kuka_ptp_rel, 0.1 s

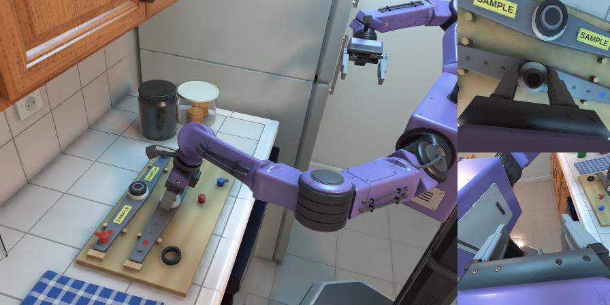R joints 151 51 49 123 29 -70 116, 306 -26 312, -40 80 -44, 90 44 -1, 94. L joints 122 73 48 91 63 76 24, 561 502 52, 31 16 -94, 46 -89 0, 52. Torso joints 769. Camera 46 1003 742, 45 -66 -60, -79 -60 8

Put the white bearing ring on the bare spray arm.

L: GRIP(67.9)
